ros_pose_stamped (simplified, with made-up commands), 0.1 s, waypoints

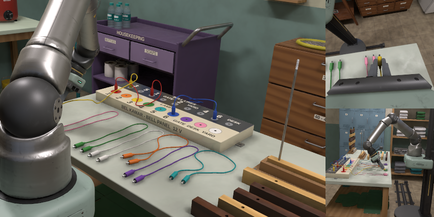R 358 414 77, -60 4 -80, 8 100 0, 11. Camera -323 -643 573, 70 60 -37, 67 -74 6
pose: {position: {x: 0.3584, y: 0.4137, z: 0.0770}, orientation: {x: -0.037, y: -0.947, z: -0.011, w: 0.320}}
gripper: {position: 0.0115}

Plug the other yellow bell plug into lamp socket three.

pose: {position: {x: 0.4133, y: 0.4023, z: 0.1347}, orientation: {x: 0.001, y: -0.984, z: 0.004, w: 0.179}}
gripper: {position: 0.0000}
